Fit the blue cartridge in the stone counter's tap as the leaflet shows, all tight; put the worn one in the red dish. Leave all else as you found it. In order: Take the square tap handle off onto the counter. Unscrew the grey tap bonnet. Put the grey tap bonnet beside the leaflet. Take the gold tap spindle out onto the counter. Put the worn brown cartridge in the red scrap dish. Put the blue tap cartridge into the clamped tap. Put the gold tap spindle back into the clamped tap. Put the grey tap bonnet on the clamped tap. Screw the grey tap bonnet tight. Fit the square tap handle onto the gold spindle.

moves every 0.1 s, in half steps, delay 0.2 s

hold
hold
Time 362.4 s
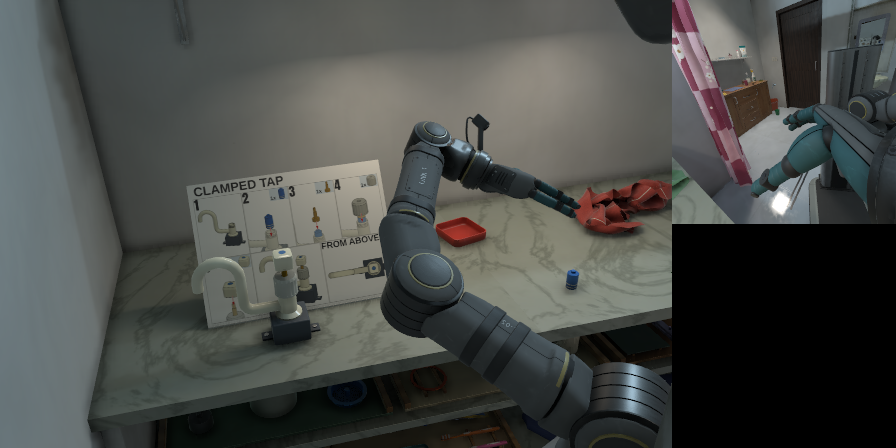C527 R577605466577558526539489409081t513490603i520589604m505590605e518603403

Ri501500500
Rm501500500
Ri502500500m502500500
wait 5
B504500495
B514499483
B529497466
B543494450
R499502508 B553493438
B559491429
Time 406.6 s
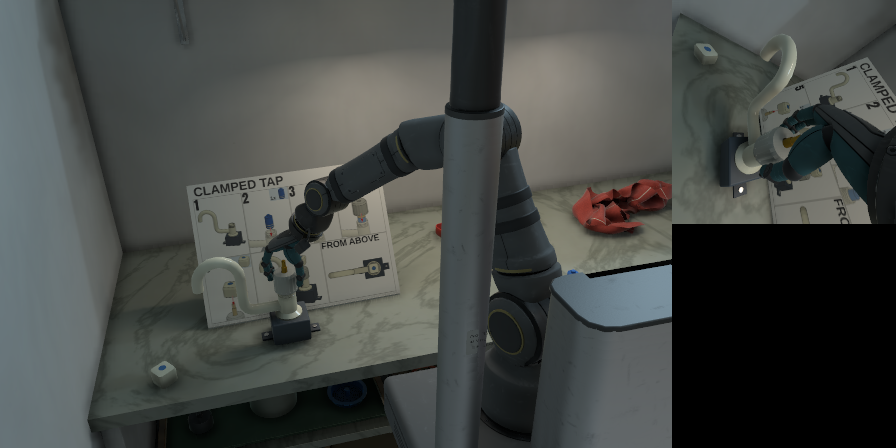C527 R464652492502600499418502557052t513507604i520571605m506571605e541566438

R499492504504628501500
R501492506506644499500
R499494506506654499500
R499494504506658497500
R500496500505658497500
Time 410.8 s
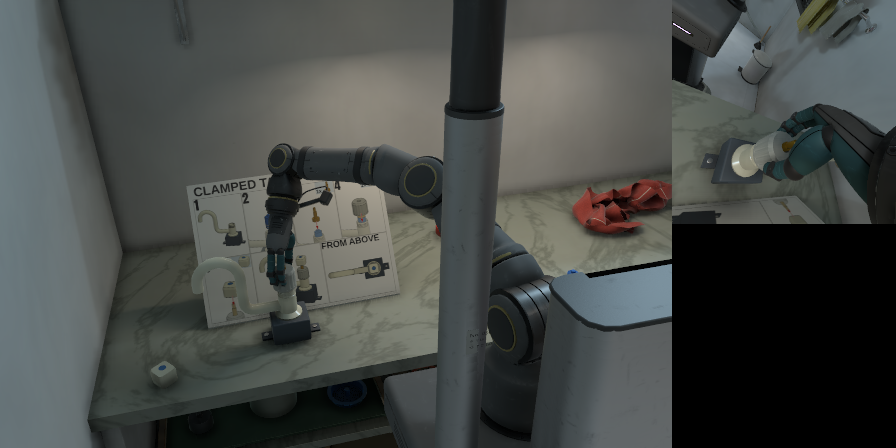C527 R463650491500600500472500404038t511512604i520562605m506563606e530599471

R502466500500516502500t502517497
R502444500500530502500
R504432499499540504500
R504428501501546504500
R504430501501546504500
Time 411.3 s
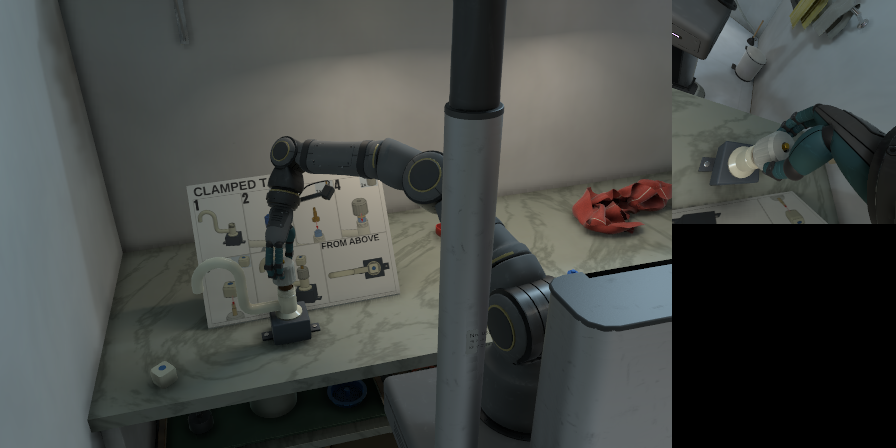C527 R463645491500600500464500407038t511512604i520562605m506563606e532596470

R514440502500540502500
R527452508500536502500
R558476516500538502500
R583498526500544502500t503517497m499491497
R603526531500548500500
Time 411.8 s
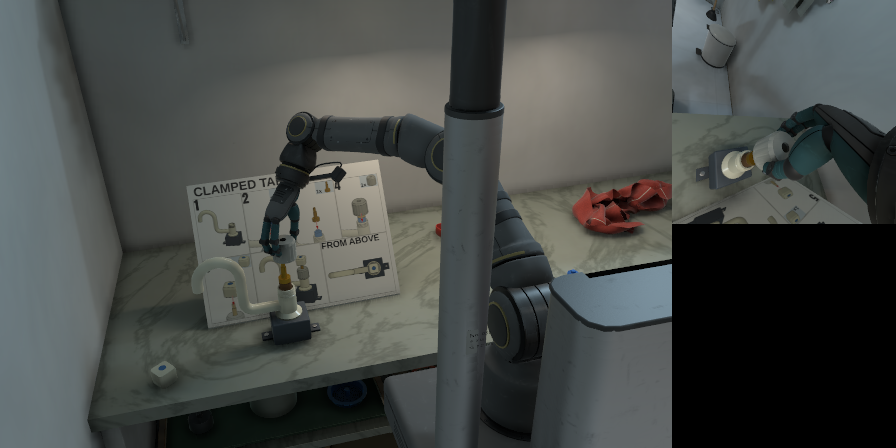C527 R466633492498600501438500422038t511512604i520562605m506563606e543584465

R609548531500552500500e577444452
R603566529500552500500
R597580528500554500500
R587592524498552500500
R578602523498552500500t500517497
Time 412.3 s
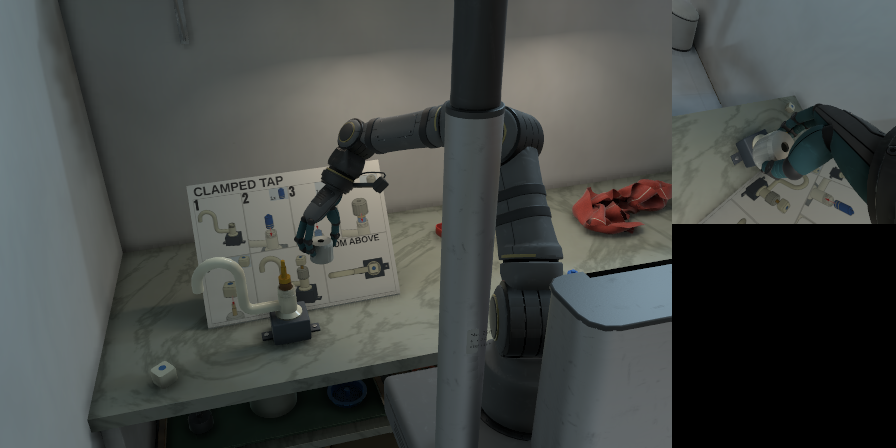C527 R485641497498600502415499447038t513512604i520562605m505563605e558573457

R564608517500552500500
R552614515500552498500
R539612510500550498500
R527608506500546498500
R516590504500538500500
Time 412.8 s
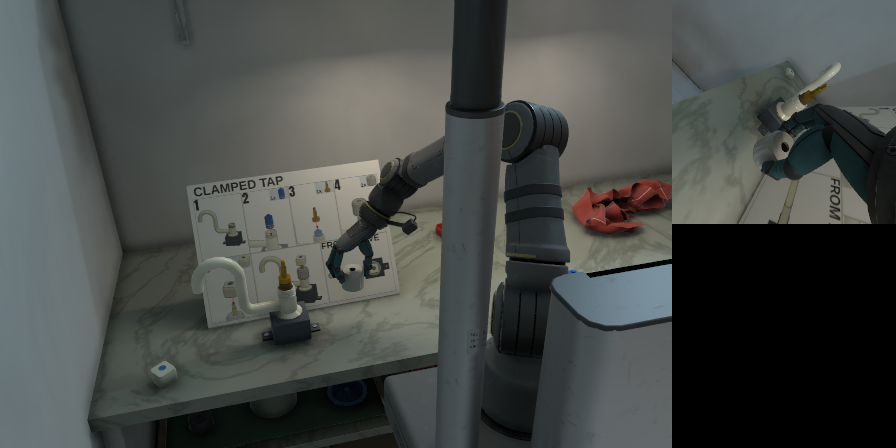C527 R496660501499600502403499475038t513512604i520562605m505563605e563573456

R508572501500528500500
R504554501t499517497
R502542500
R502526500
hold
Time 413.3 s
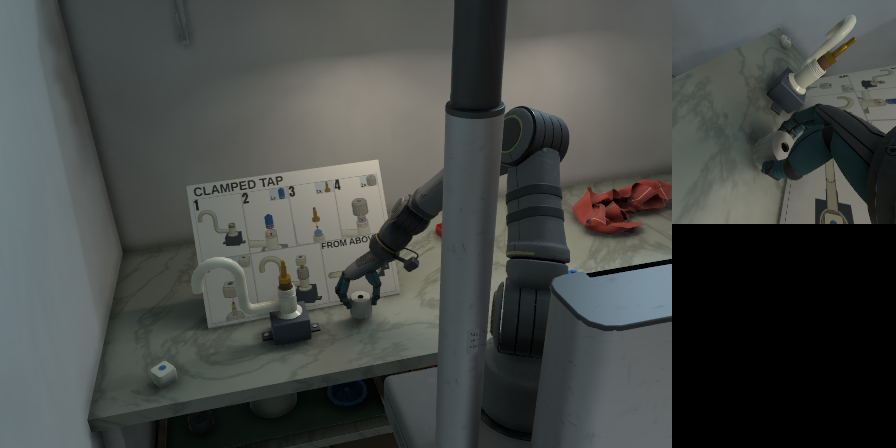C527 R499675501499600502400499497038t512512604i520562605m505563605e565577461

hold
R500500500502500500500
hold
hold
hold
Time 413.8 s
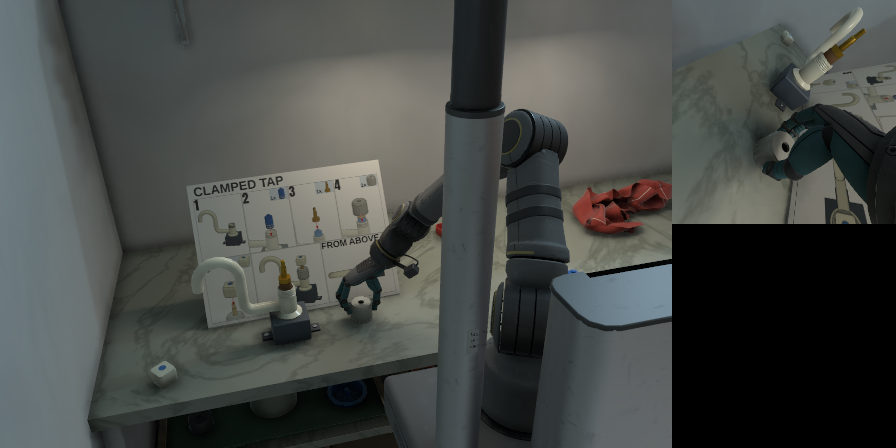C527 R499678501499600502400499497038t512512604i520562605m505563605e566578463

Rt501513498i500494499m500493498
Rt500504500i500498500m500498500
Rt500499500i500501500m500501500
Rt500499500i500502500m500501500
Rt500499500i500502500m500502500
R502496502t500498500i500502500m500502500
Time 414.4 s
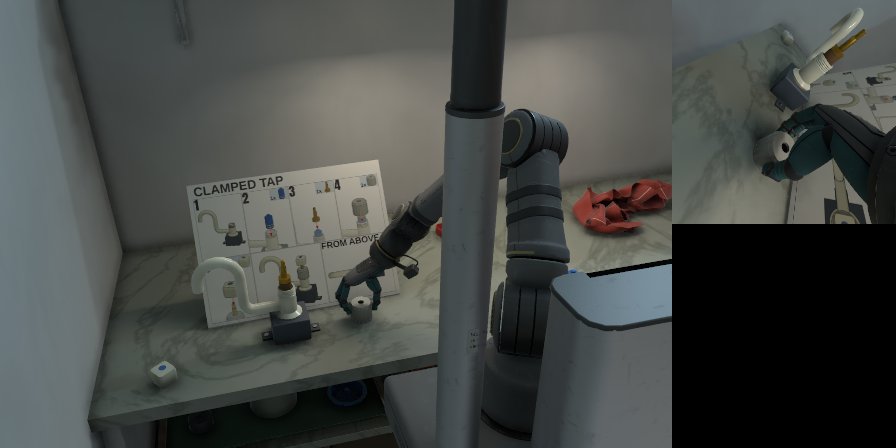C527 R499678501499600503400499497041t511510604i520563605m505564606e566578463

R502476500t500495500i500507500m500507500
R500450502498504500500t501492500i500510500m500509500
R494414499492512501500t501496500
R486388498483520504500t501505500i500496500m501495500
R475368494477528505500t501513500i500488500m501488500
R463360493475530507500t500513500
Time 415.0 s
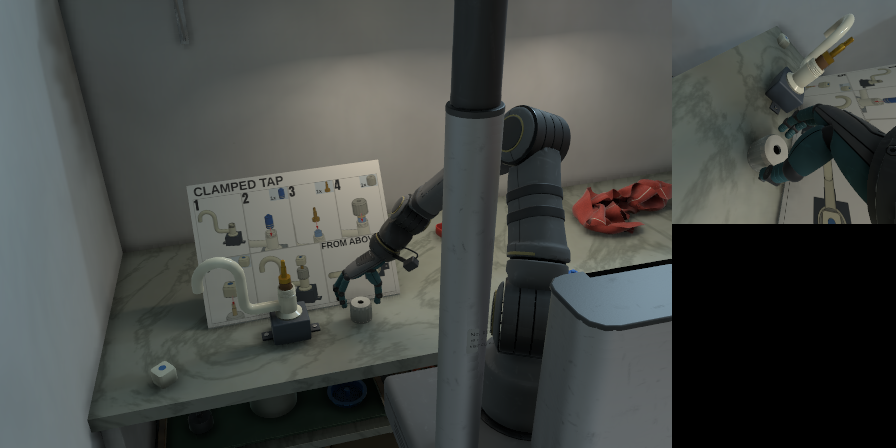C527 R499672501499600502400499499057t512504604i520573605m505573606e565575459

R445360488473532506500t500512500i500489500m500488500
R430364484473534506500t500509500i500494500m500494500
R410378479471534506500t500503500i500495500m500495500
R394394475471536506500t500503500
R383424471473534508500i500497499m500497499
